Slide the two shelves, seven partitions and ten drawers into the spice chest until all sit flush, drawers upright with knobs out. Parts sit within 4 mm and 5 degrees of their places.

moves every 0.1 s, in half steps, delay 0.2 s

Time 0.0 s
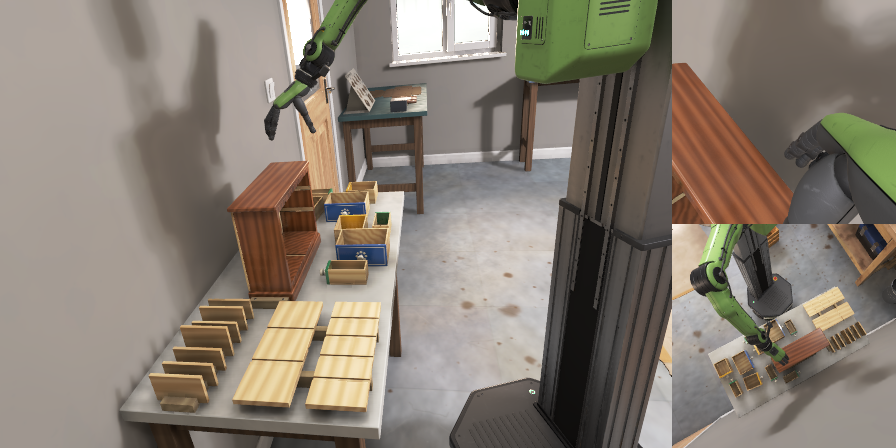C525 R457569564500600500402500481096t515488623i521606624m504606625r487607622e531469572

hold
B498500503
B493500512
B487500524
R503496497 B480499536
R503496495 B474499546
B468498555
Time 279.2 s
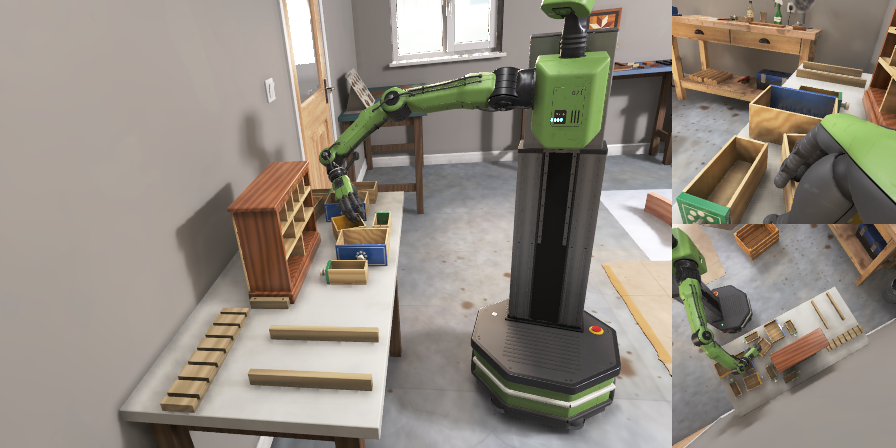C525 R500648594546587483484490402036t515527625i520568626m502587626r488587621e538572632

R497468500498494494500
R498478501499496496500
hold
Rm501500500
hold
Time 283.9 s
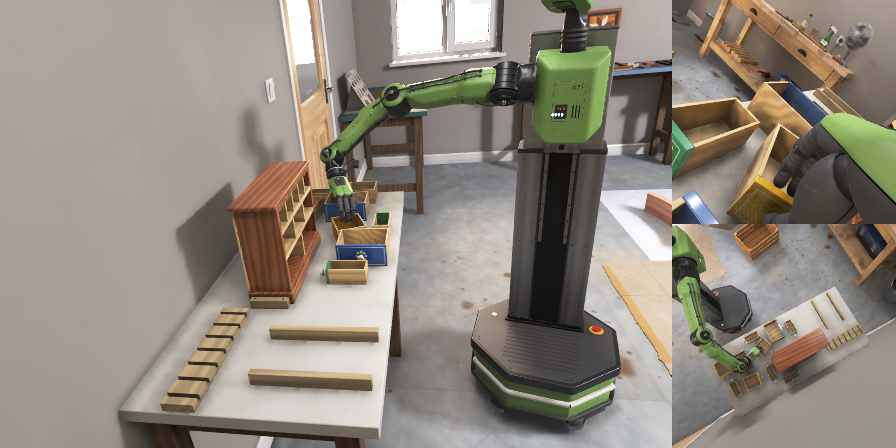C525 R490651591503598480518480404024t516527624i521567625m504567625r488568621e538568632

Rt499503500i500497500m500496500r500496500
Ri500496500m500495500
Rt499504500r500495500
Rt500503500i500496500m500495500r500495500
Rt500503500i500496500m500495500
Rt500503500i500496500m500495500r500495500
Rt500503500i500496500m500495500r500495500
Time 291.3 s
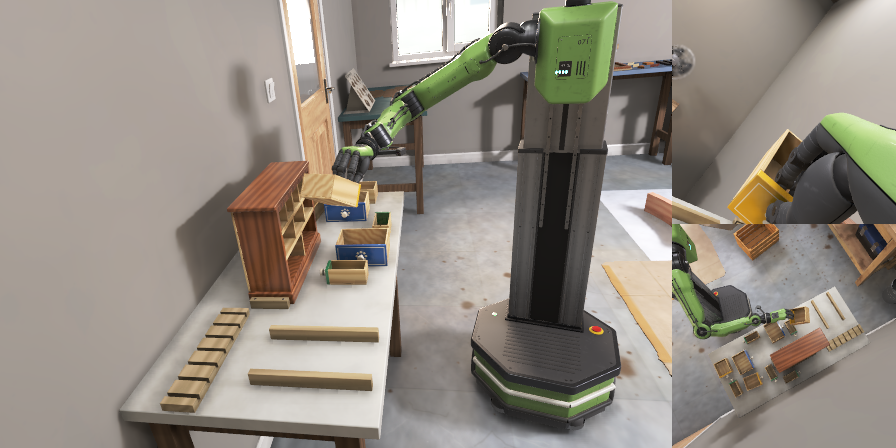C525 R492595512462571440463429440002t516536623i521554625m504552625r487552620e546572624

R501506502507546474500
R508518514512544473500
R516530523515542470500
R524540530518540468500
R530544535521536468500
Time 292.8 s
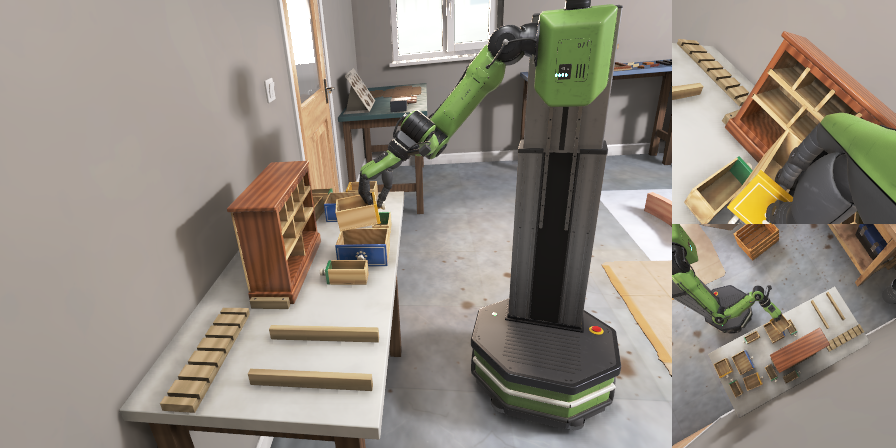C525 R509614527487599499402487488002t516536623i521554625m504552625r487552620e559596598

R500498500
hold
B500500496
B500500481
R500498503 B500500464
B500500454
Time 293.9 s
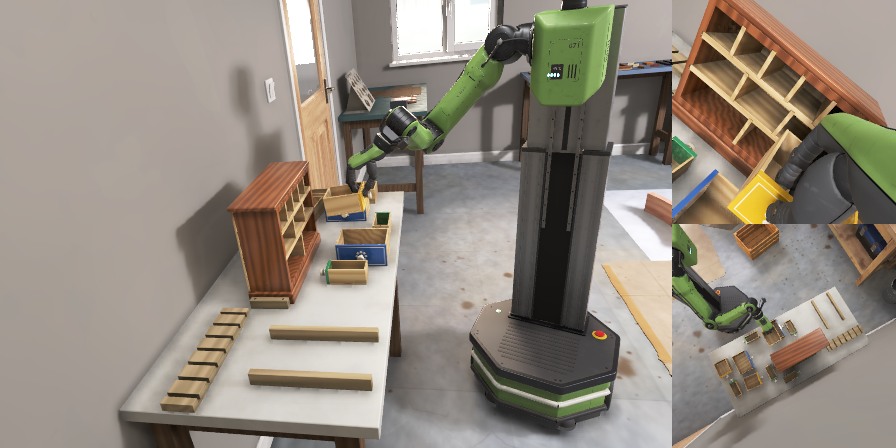C525 R500614551488599501401488503002t516536623i521554625m504552625r487552621e560596612

hold
hold
R484506503
R468512502501502502500
R465512505
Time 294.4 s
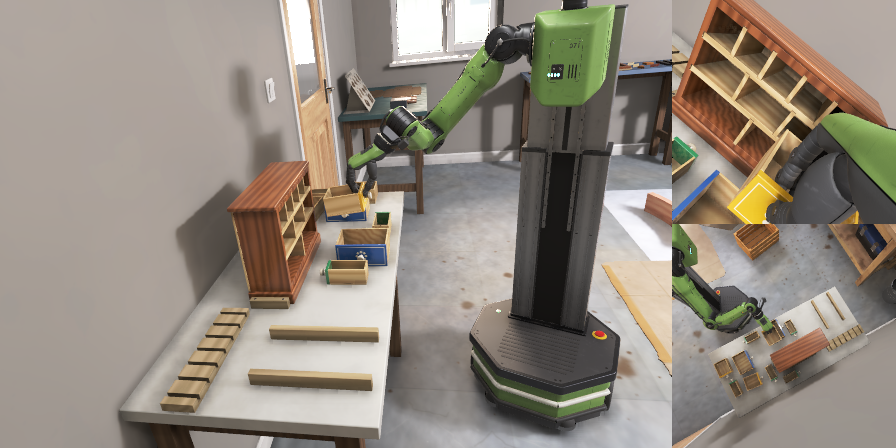C525 R500614550488599501401488502002t516536623i521554625m504552625r487552621e560596612

R471510505501500502500
R485504504
hold
hold
hold
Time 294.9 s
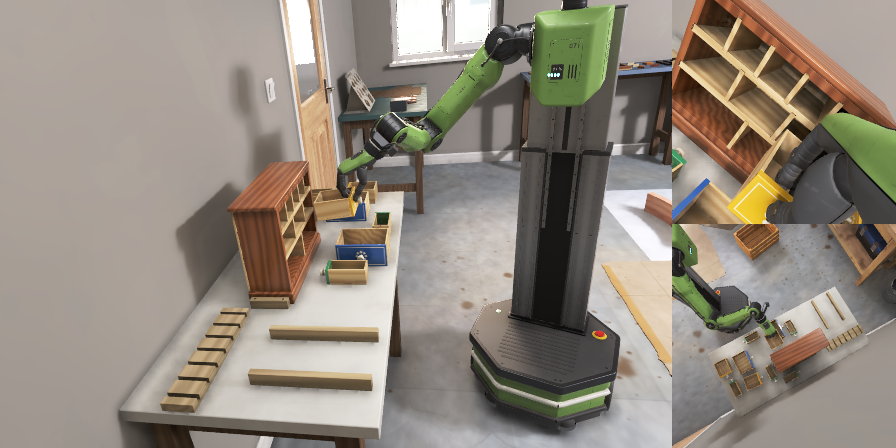C525 R493617550487599502401487503002t516536623i521554625m504552625r487552621e559595611

hold
hold
R498498501
R500498503
hold
R501500502500500500500
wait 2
R493496501
R486496501501500502500
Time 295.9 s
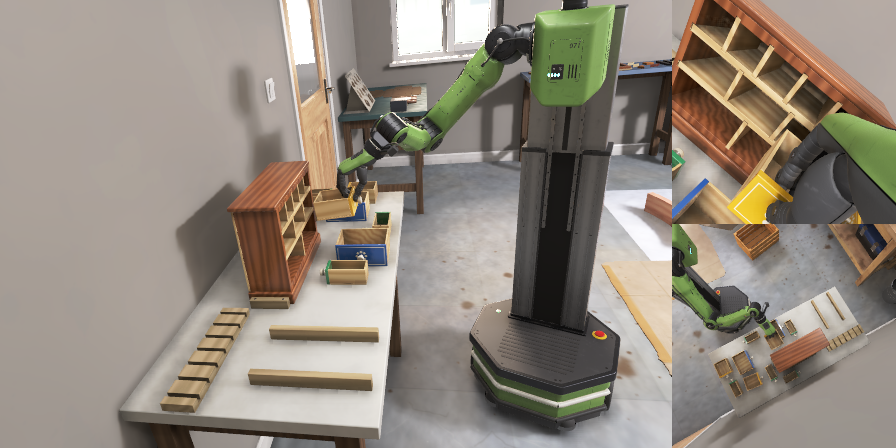C525 R493617551487599502401487503002t516536623i521554625m504552625r487552621e559595611

R483496501
R483496501
R484496503501500502500
R484496503
hold
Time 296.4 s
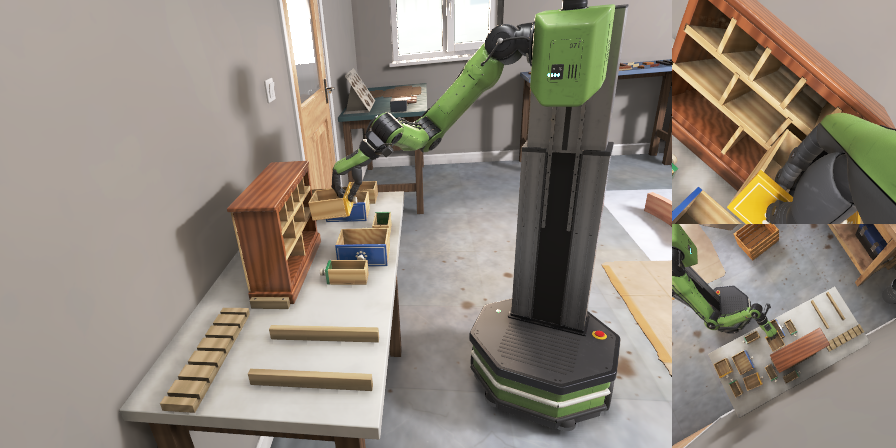C525 R489616551486599503401486503002t516536623i521554625m504552625r487552621e558594610

hold
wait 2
R496498501
R491500502498502501500
R490498503
R490496503501500502500
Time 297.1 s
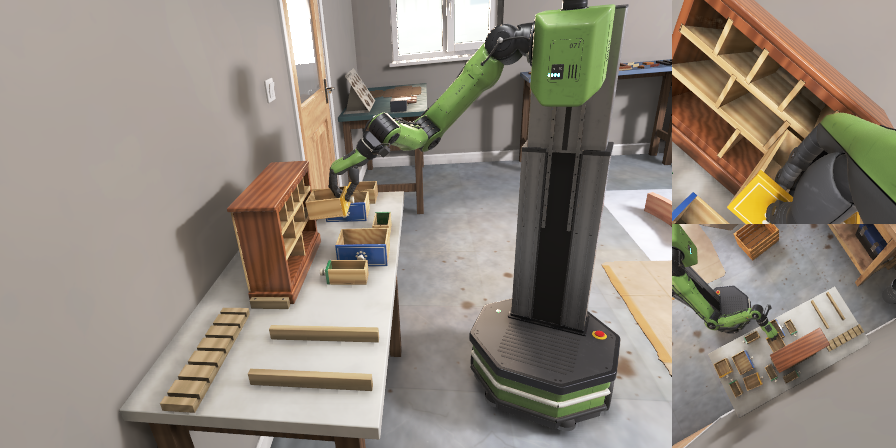C525 R487616551486599503401485503002t516536623i521554625m504552625r487552621e557593610

R491496502
R491500502
R490502503500498503500
R491504505499498506500
R493506503499496506500
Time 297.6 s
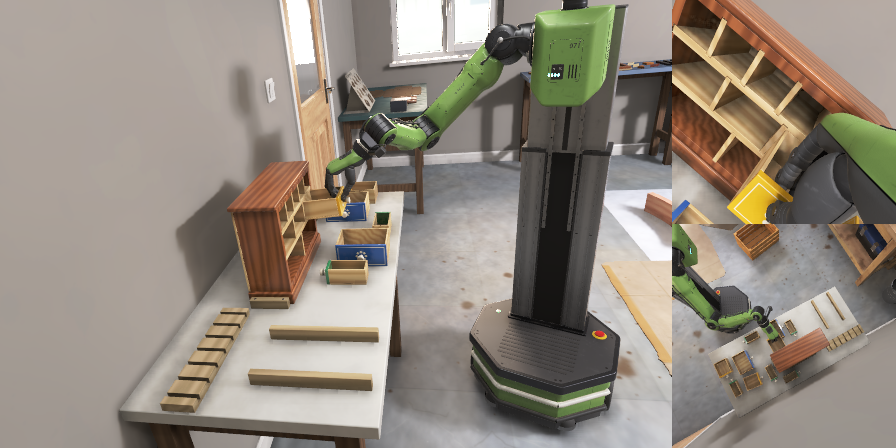C525 R484616551485599503401485503002t516536623i521554625m504552625r487552621e556592609

R493504503498496504500
R491502502498498504500
R491502502
R493502501500498503500
hold
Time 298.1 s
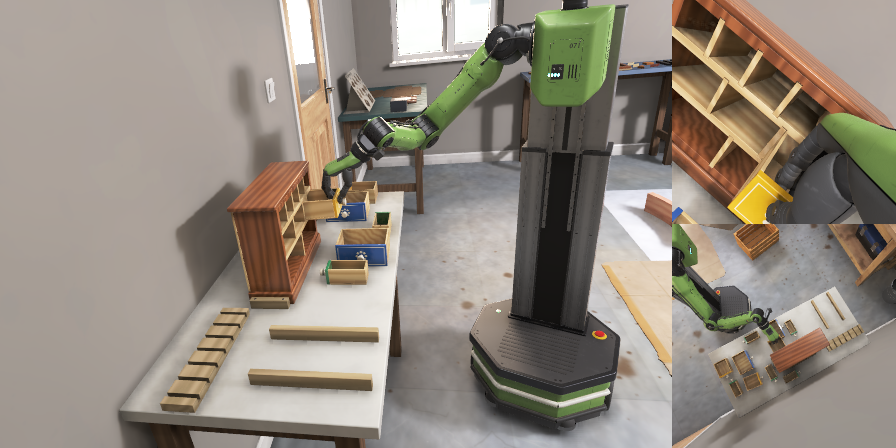C525 R482617552481598502402481501002t516536623i521554625m504552625r487552620e556592611

hold
R488498502500502500500
R477498503
R471500503500502500500
R471500503500502500500
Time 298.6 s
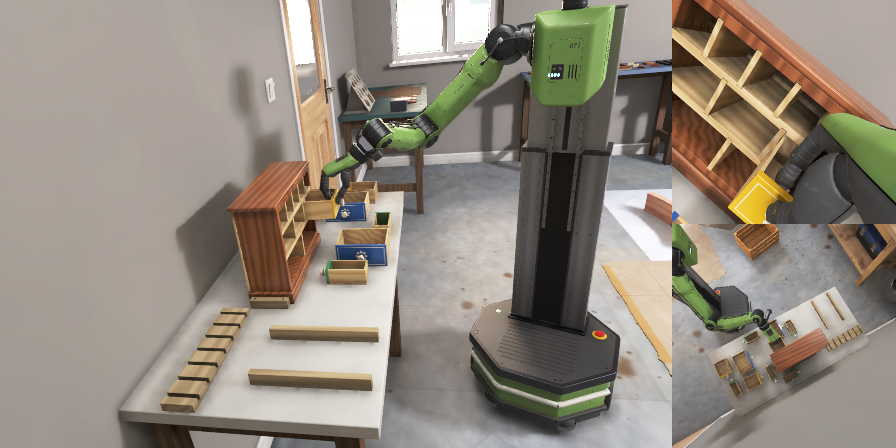C525 R480618552480598502402480501002t516536623i521554625m504552625r487551620e556592611

R475498504
R481498505501500502500
R490498503
hold
R500498500
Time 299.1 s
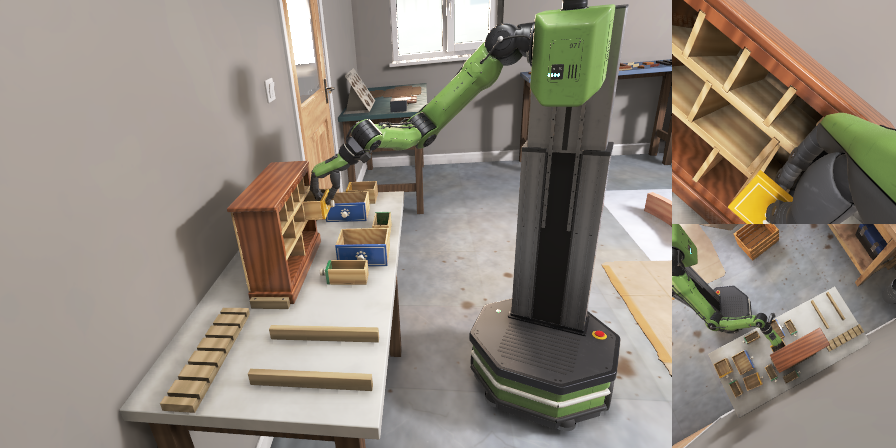C525 R473618553480598503402480502002t516536623i521554625m504552625r487551620e553590609

hold
Rt502523491i499485493m501492496
Rt501508498i500495498m500497499r500499500
Rt500499500i499501500m500501500r500501500
Rt499498500i499502500m500502500r500503500
Rt499497500i499503500m500504500r500504500
R501500502t499497500i500504500m500504500r500505500
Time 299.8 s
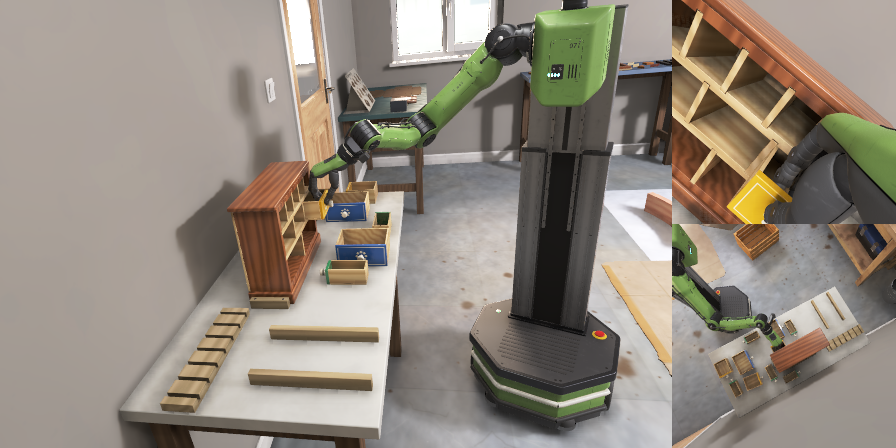C525 R472618554480598503402480502004t518535624i522555626m504552626r487551621e553589608

R501498502t499494500i500508500m500510500r500509501
R500480500500502500500t499495500r500509501
R504462499501502502500t499498500
R526466494t499502500
R549482491t499502500
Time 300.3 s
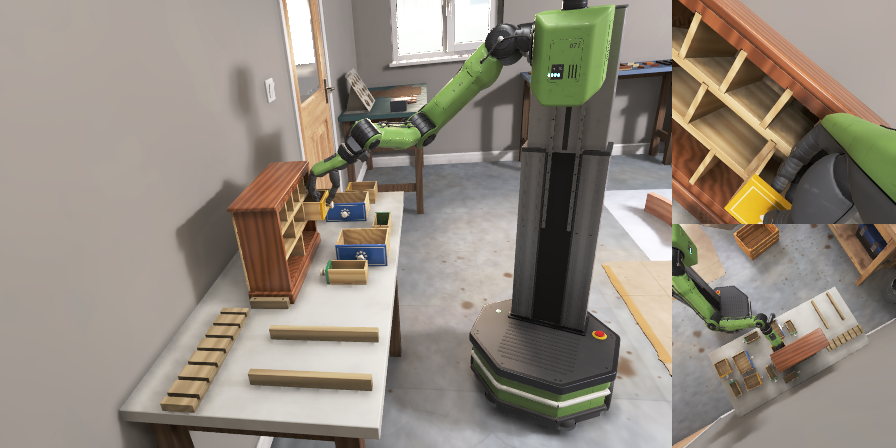C525 R472616554480598503402480502019t516528624i521562625m504562626r487561621e553589608

R564492490497498497500
R567498490497498497500
R560502488497498497500
R547508488497496497500
R521518491497494500500
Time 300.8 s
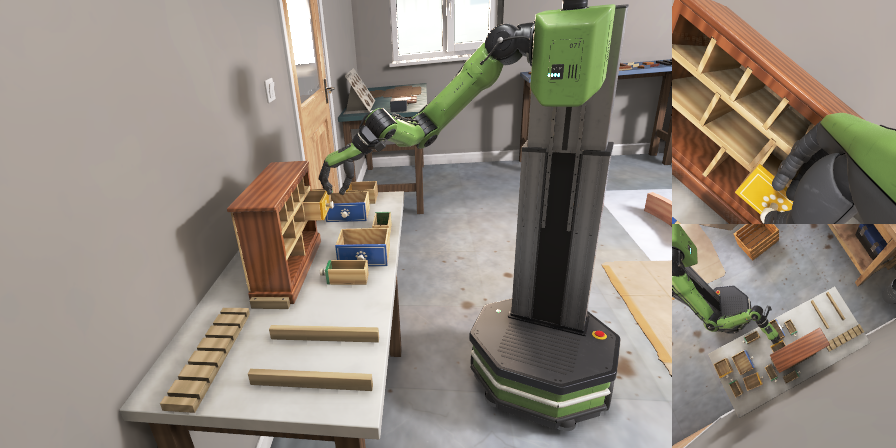C525 R485611552480598502402480502020t515529624i522564626m504564626r487564621e555591612

R497530493495490504500
R488538494495488507500
R488536494492488506500
R491532495494490505500
R492526496495492504500
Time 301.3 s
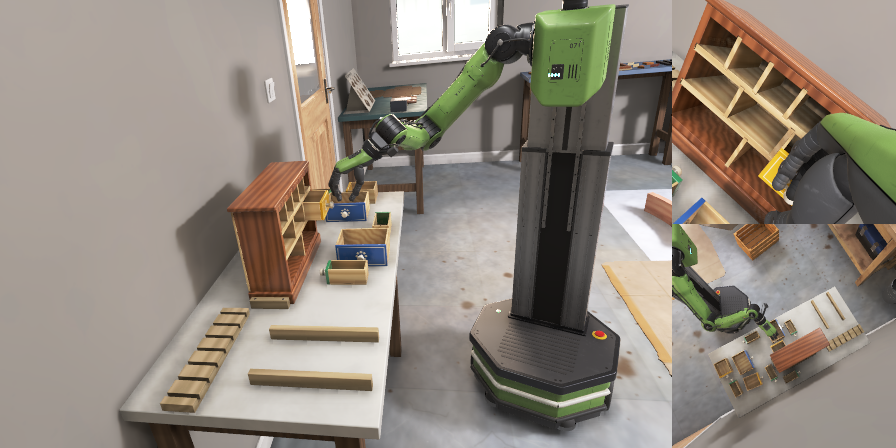C525 R489617549478598497403478495020t515529624i522564626m504564626r487564621e559594616

R484516500498496504500
R475506504
R470500504500500503500
R468502505500500503500r500503501
R468502505501502502500r500503501
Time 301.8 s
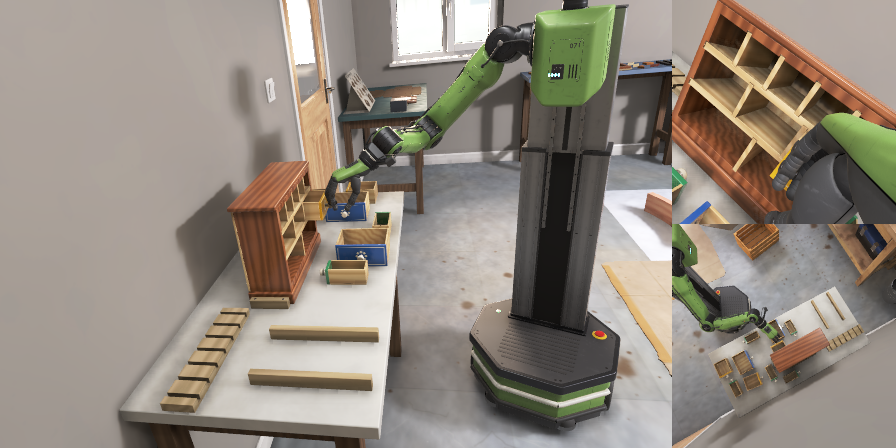C525 R485622549475596493404474491020t515529624i522564626m504564626r488562621e560594618

R470502504501502502500r500504501
R470504504
R470504504501500502500
R471500505501500502500
R475498504r499500500
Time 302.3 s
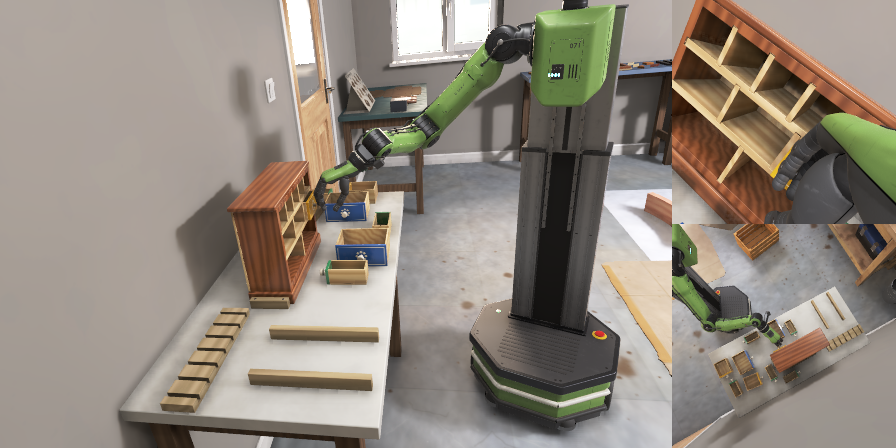C525 R476623550473596494404472492020t515529624i522564626m504564626r488565622e557593615

R485498504498502501500r500501501
Rr499504502
R496504501500500500500r499506502
Rr499507502
R497506503r499509502
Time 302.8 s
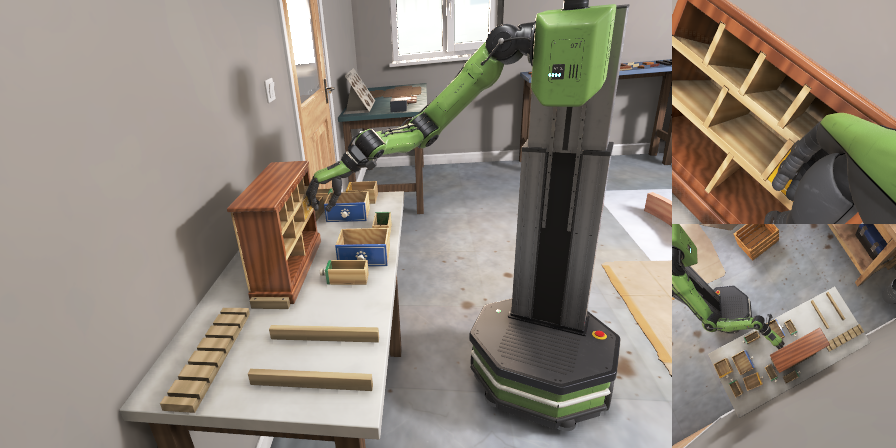C525 R472622551471596494405471493020t515529624i522564626m504564626r488560620e556591614

Rr499510503
R498508501r498511503
R501510502500500497500r498511503
R506510501r498512503
R512510498r498512503
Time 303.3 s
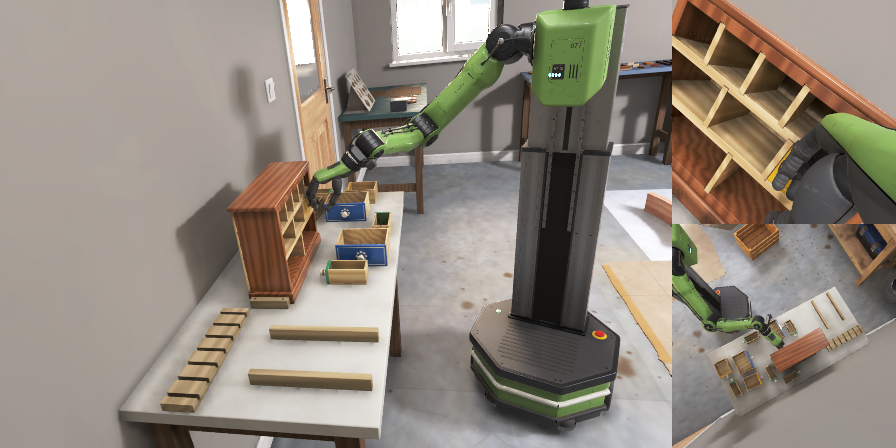C525 R472622551471596494405471492020t515529624i522564626m504564626r488560620e556591614

R527508496500498497500
R541506493499498496500
R542502489497498497500r500498500
R535500490497498497500r501493498
R521500494r501492498
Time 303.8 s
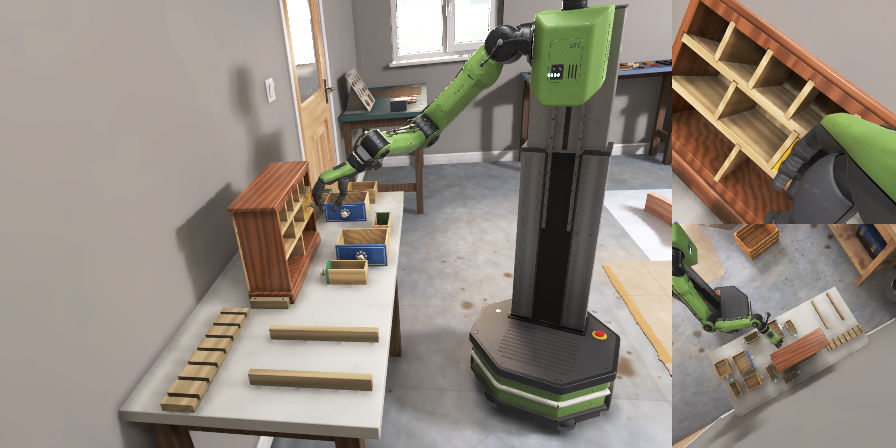C525 R477623551473596494404473491020t515529624i522564626m504564626r486573624e558593616

hold
hold
hold
hold
hold
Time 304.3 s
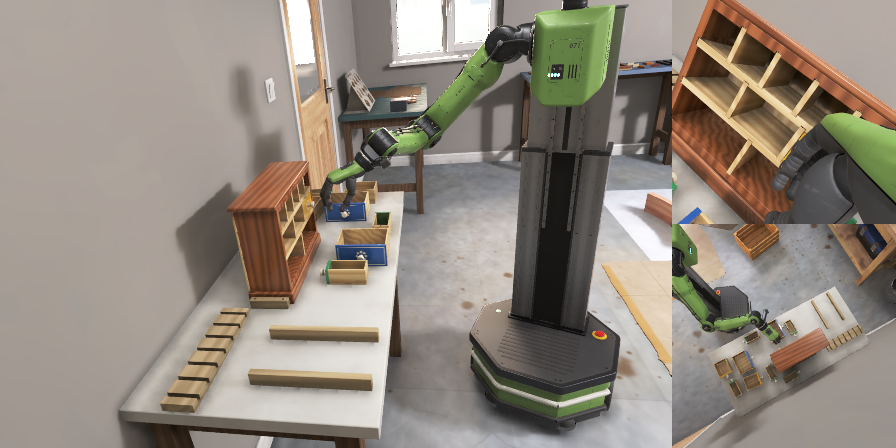C525 R482623550474596493404474491020t515529624i522564626m504564626r487565622e559594617

R500500497
hold
hold
hold
B500500503
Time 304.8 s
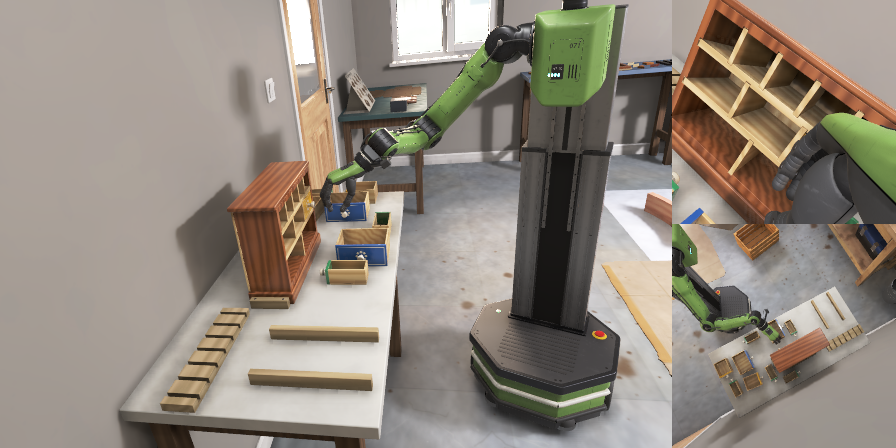C525 R482623549474596493404474491020t515529624i522564626m504564626r487565622e559594617

B500500514
B500500529
R502500496 B500500544
B500500556
R502498496 B500500565
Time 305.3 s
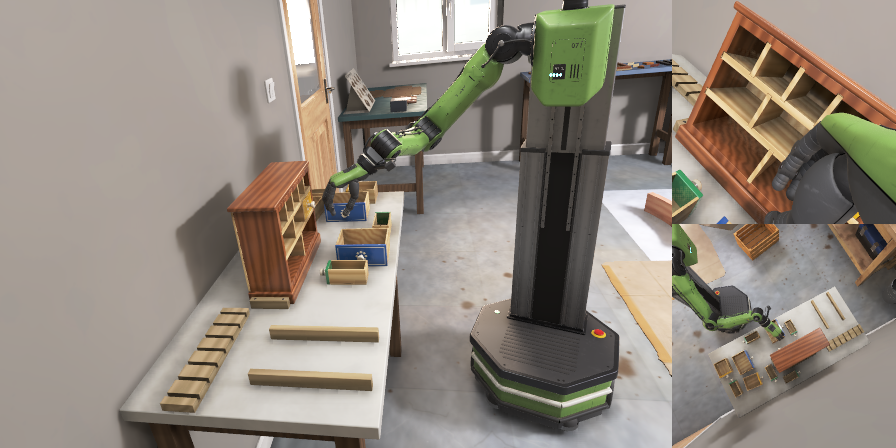C525 R485623539475596491405474485020t515529624i522564626m504564626r487565622e558594613

B500500571
B500500573
B500500571
B500500565
B500500556
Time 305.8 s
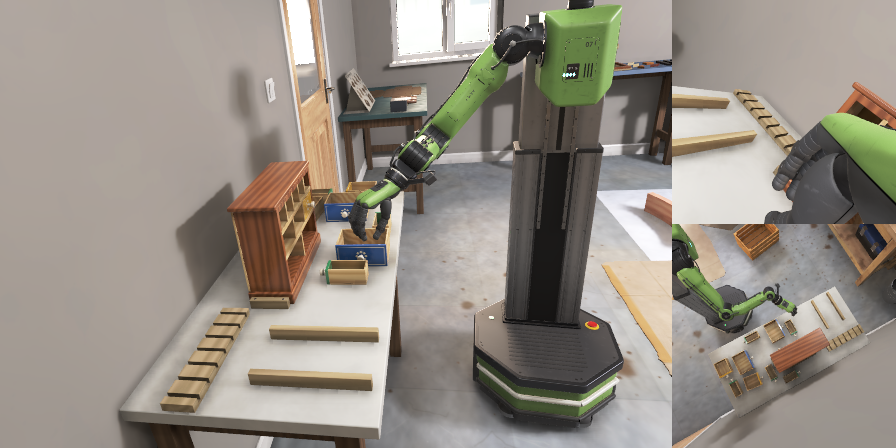C525 R505623496478596485411474462020t515529624i522564626m504564626r487565622e558594587

B500500545
R498500501 B500500532
B500500516
R498500504
hold
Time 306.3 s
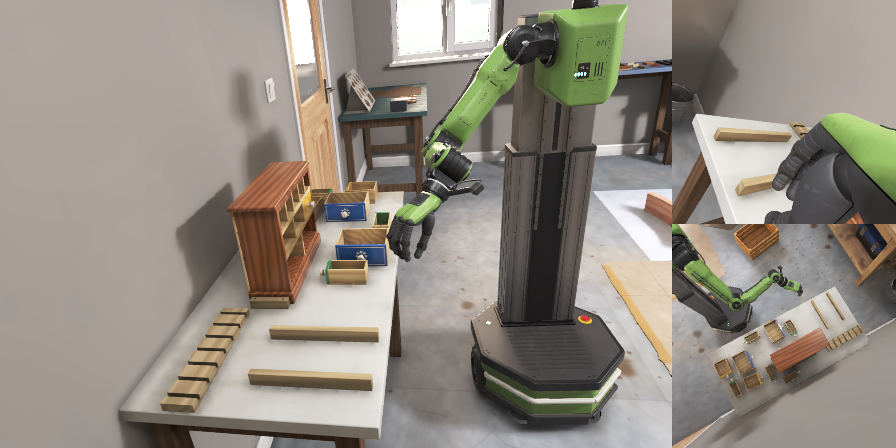C525 R525623470481596482419474447020t515529624i522564626m504564626r487565622e561594567

hold
hold
hold
R500498500
R500492500e500494500
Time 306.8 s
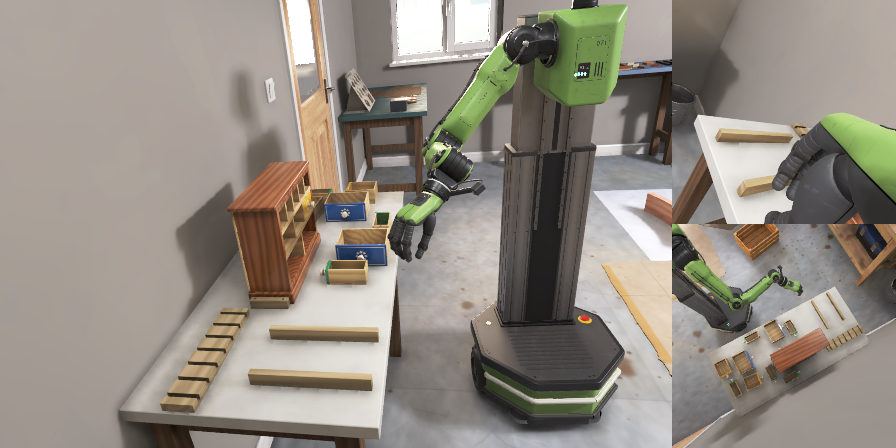C525 R525623471481596481419474447020t515529624i522564626m504564626r487565622e561594567

R500486500e500486500
R500488500e500488500
hold
hold
R495504507499508496500t500497501i499503500m500503500r500503500
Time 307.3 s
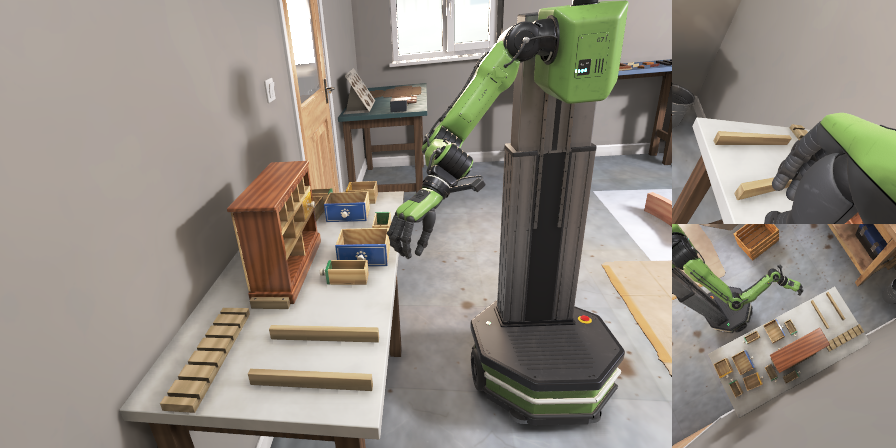C525 R525621471481596481419474447020t515529624i522564626m504564626r487565622e561592567

R493510513495516491500
R489512519494522489500t500498500i500502500
R488514523494526487500
R485514523493528488500
R486514524493530488500
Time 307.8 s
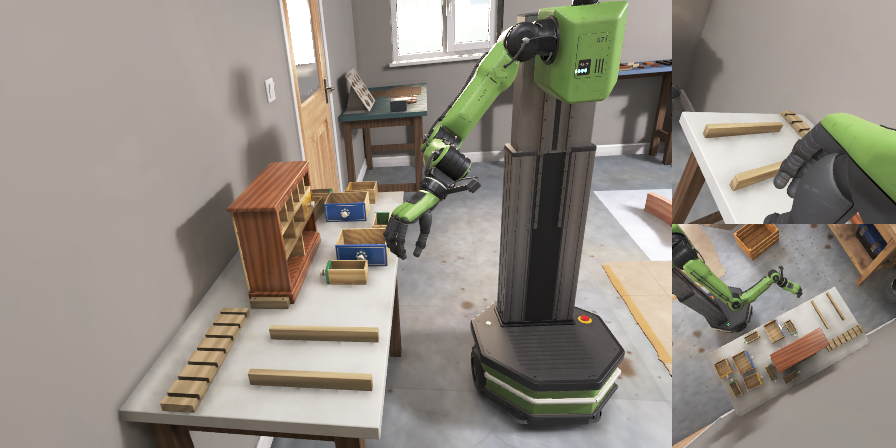C525 R523623474484597481412478459025t515527625i521567626m504567626r487567622e561592567

R486512524494530489500
R486512524494528489500
R486510524494528492500
R484510525494530492500
R484510525492530493500
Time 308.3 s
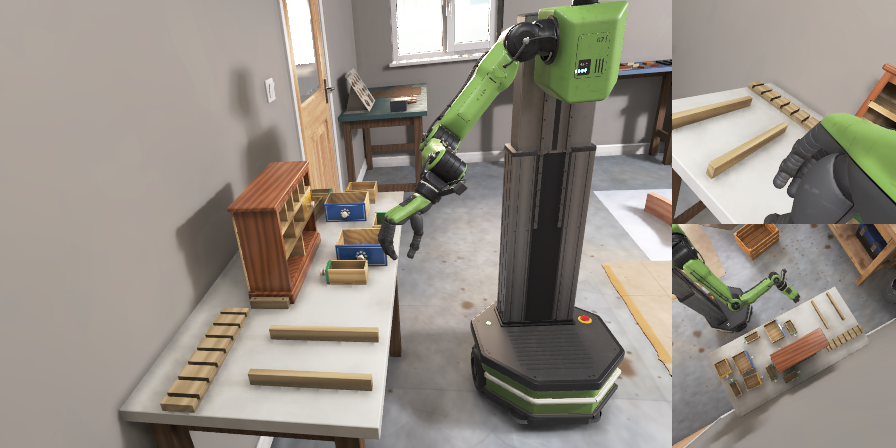C525 R520627480489597478402486486025t515527624i521567626m504567626r487568622e560591568

R486510527492530493500
R486508527493530495500
R486508527493530495500
R486508527492530496500
R487508528493530498500
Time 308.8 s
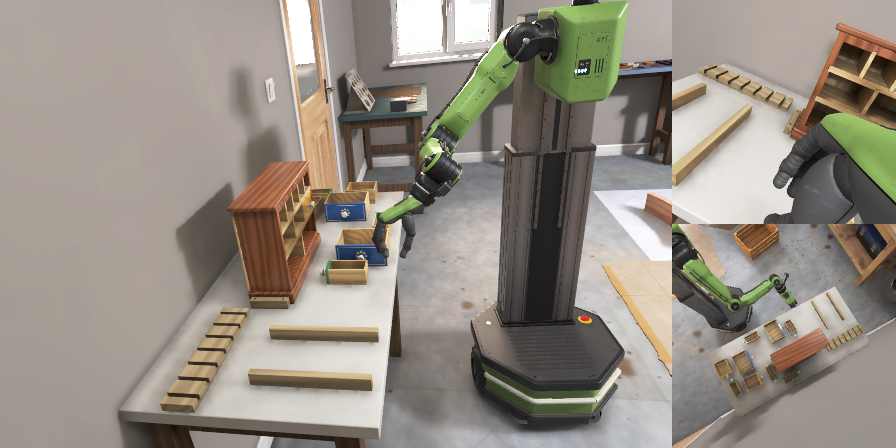C525 R515630487488596474401492515025t515527624i521567626m504567626r487568622e559591569

R487506528493530498500
R487506528492530499500
R485504530493530501500
R485504530493530501500
R487504531493530501500
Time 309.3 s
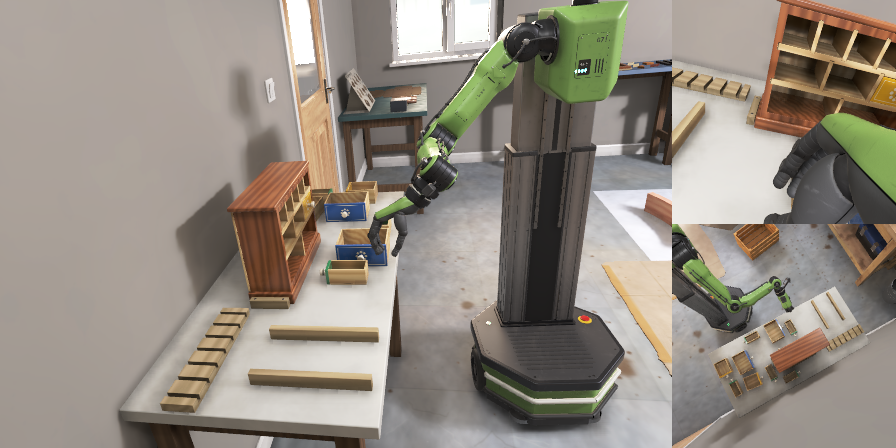C525 R512632494482594470409496542025t515527624i521567626m504567626r487568622e558590571

R487504531494530502500
R488502530493530503500
R488502530493530503500
R488500533494530505500
R488500533494530505500
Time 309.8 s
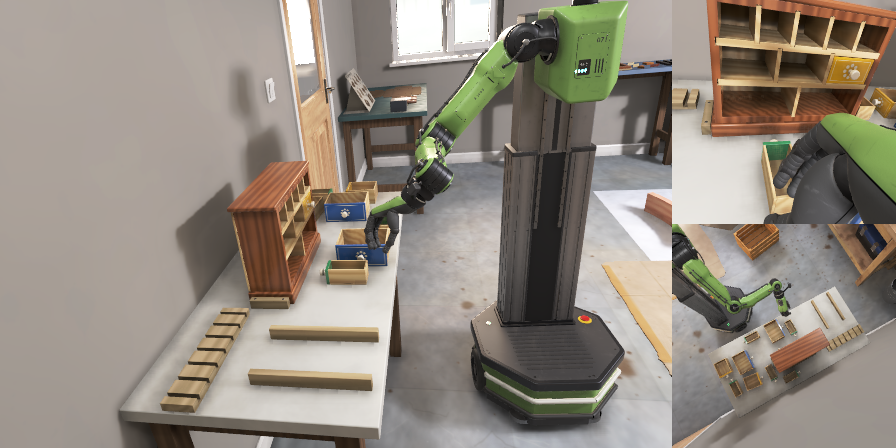C525 R508633502472591470425498566025t515527624i521567626m504567626r487568622e558590572

R489500532492530506500
R489498532492530506500
R491498533493530508500
R492498535493530508500
R492496535495528509500
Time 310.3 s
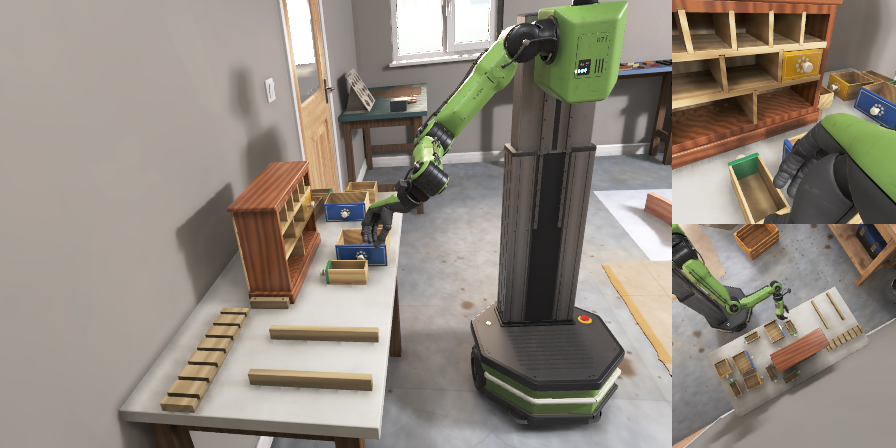C525 R504632511459587474447500585025t515527624i521567626m504567626r487568622e557589573

R491496533495528509500
R491496533493528511500
R493494533494530512500
R495492535494528512500
R495492532494528512500
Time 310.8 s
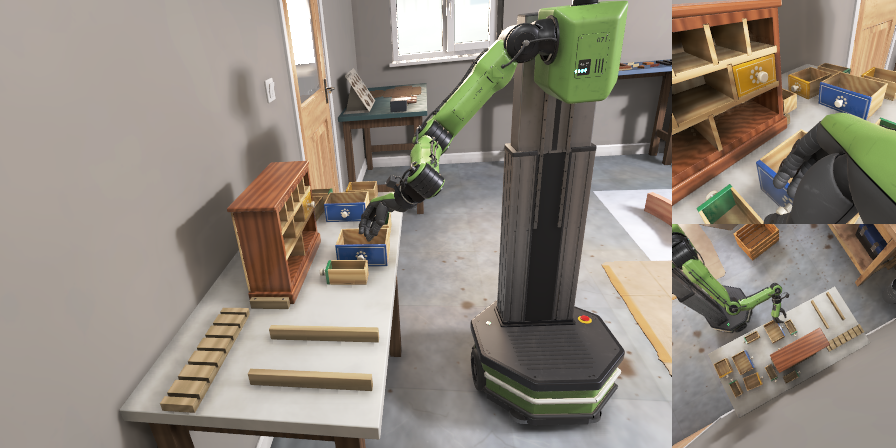C525 R501631521445581482471502596025t515527624i521567626m504567626r487568622e556588574

R493494529496526511500
R490498523499524506500
R484504513502522499500
R483508504504518492500
R484510500506516488500
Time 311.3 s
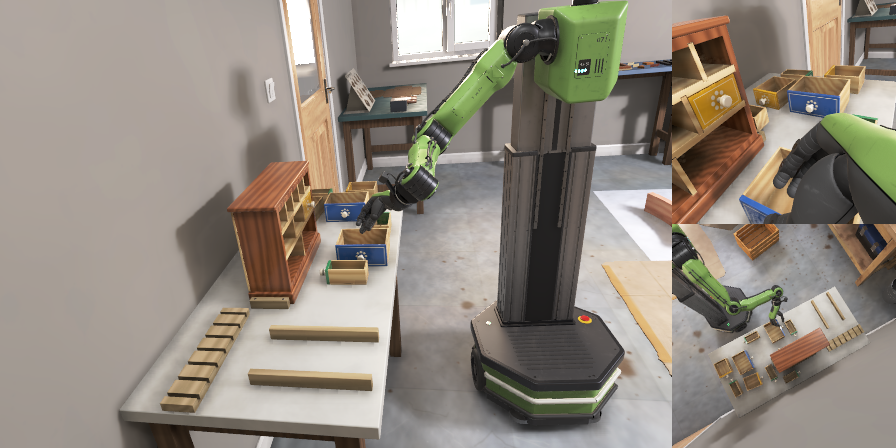C525 R499630529435576495495503600025t515527624i521567626m504567626r487568622e555588574

R487510500507514487500
R493510501506514485500
R497510500504514486500
R499510498503512485500
R502510499505510483500
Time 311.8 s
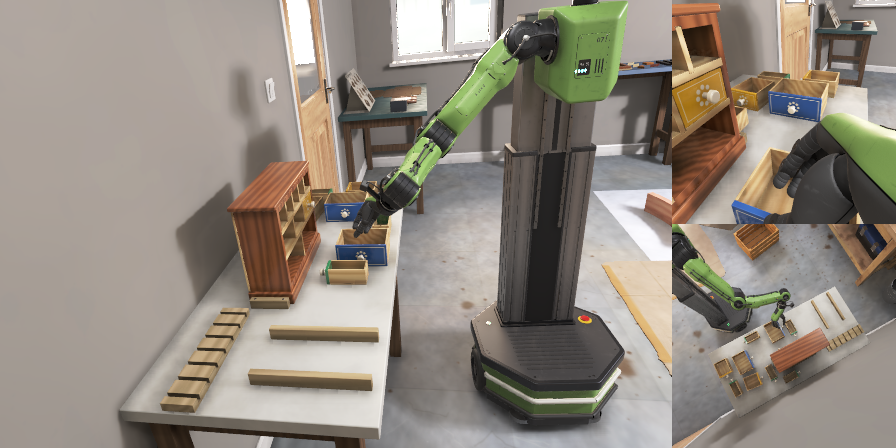C525 R496633529445583508510498599025t515527624i521567626m504567626r487568622e556586563

R504508499503510485500
R504506499501508489500
R504502499501504494500
hold
R500500500
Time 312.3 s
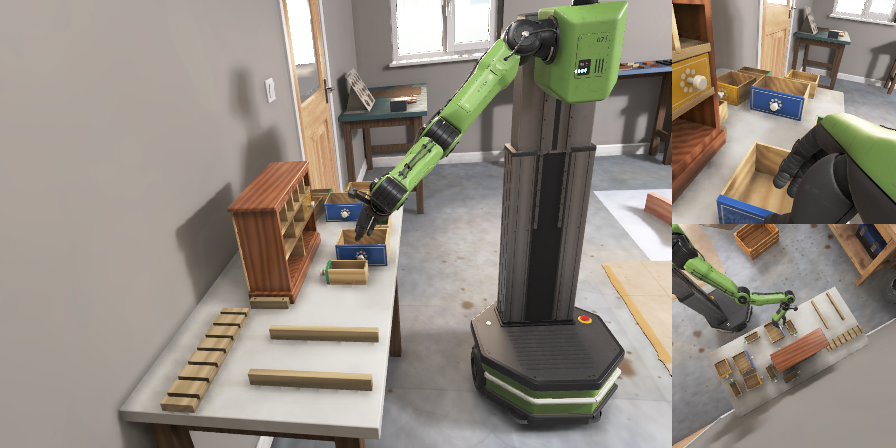C525 R497636529457589514519493598025t515527624i521567626m504567626r487568622e557582553

hold
R500502500
R501516504
R500532510
R498540510497500500500
R493540508496500498500
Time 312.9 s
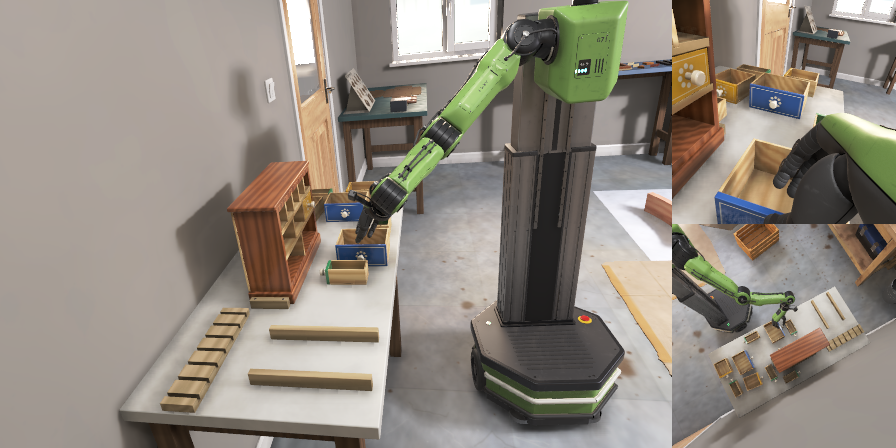C525 R497638530457589514519493598025t515527624i521567626m504567626r487568622e557583553

R489538506496500498500
R488534504494498499500
R488526502494498499500
R491518502494500499500
R496510501497500500500
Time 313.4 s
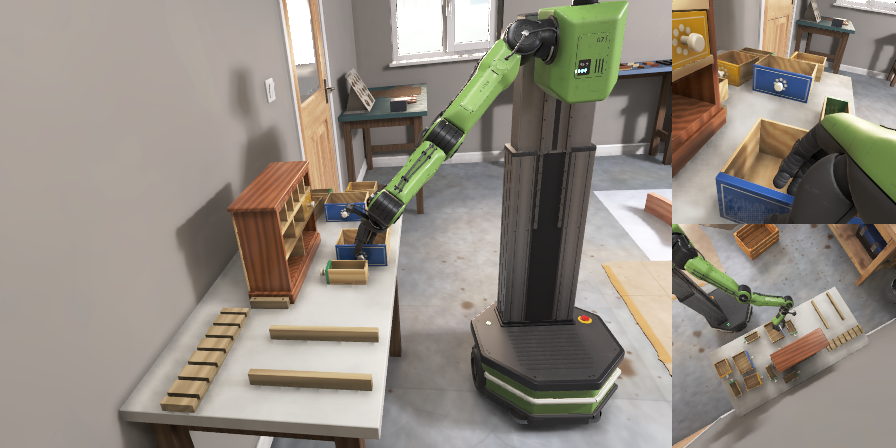C525 R494649532458590510518497598025t515527624i521567626m504567626r487568622e559583551

hold
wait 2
Rt500505500i500494500m500494500r500495500
hold
Rt500505500i500494500m500494500r500495500
Rt500504500i500494500m500494500r500495500
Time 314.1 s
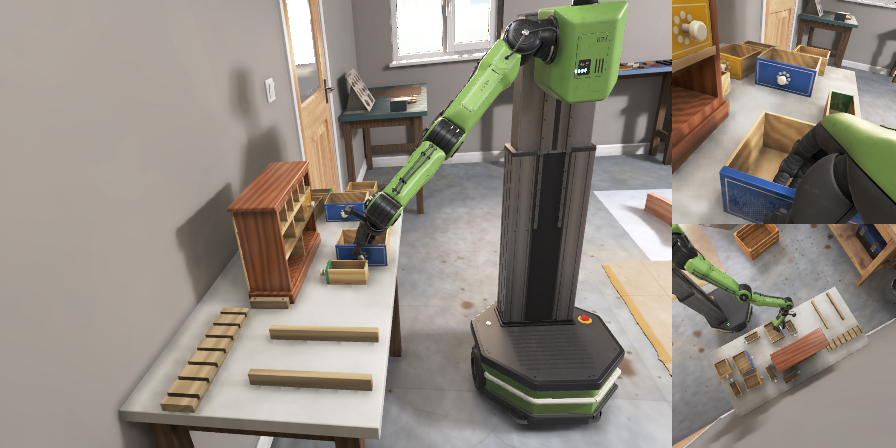C525 R494650532458590509518499598023t515528624i521566626m504566626r487567622e559582549

Rt500504500i500494500m500494500r500495500
Rt500504500i500494499m500494499r500495500
Rt500504500i500493499m500494499r500494500
Rt500501500i500498500m500499500r500494500
Rt501512495i499493497m501496498r500493500
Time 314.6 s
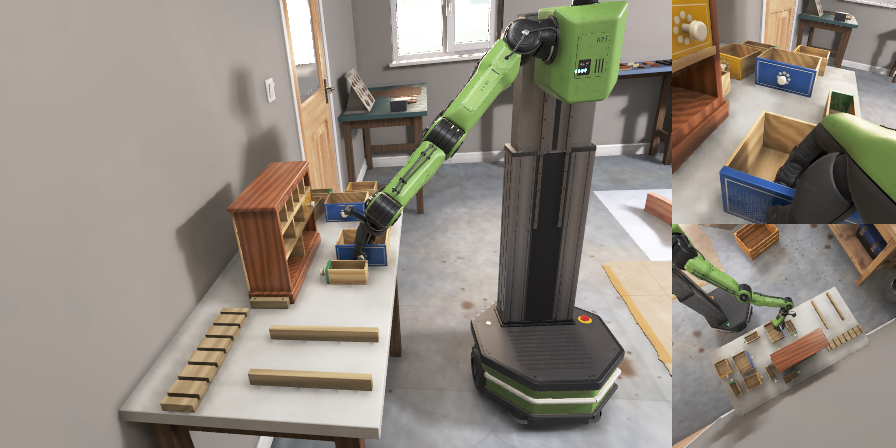C525 R494650532458590509518499598007t515535624i521556626m504556626r487558622e559582549

Rt503525489i498487494m501494496r501494498
Rt504533483i498482491m501491494r501494497
Rt504532485m500491496r502493497
Rr501495498
hold
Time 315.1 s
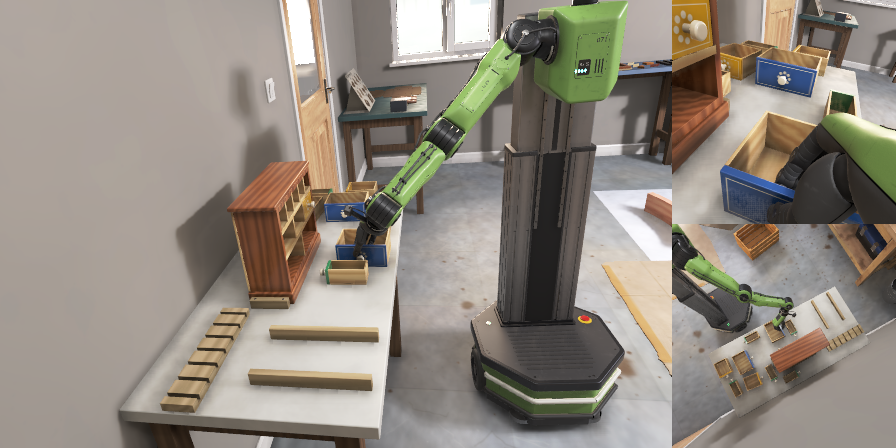C525 R493651532458590509517499598002t516536624i521554625m504554625r487553622e559582549

Rt502533484m501493497
hold
hold
Rt503532484r501495498
hold
Rt502533484
Rt501533484
Rt500533484
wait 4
R500494500
R500480500e500482500
R500464500e500464500
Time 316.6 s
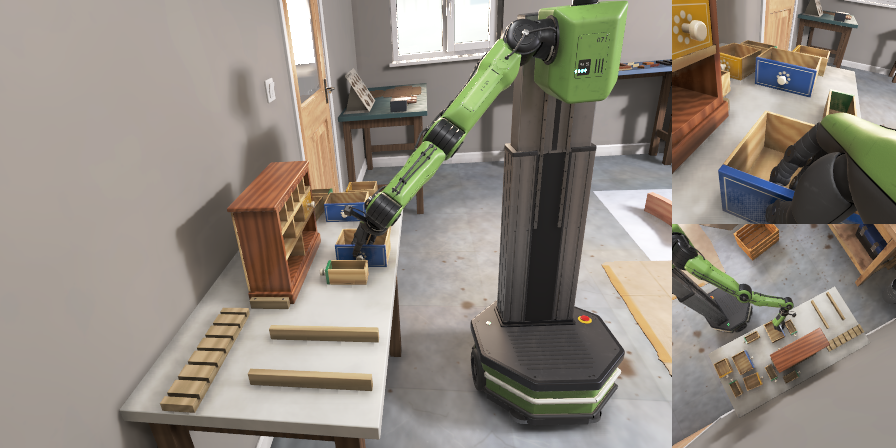C525 R494650532458590509518499598002t517536624i526553625m504553625r488552622e559582549

R503452500e500456500
R504450502e500456503
R503452500e500456500
R501464502e502462499
R501482502
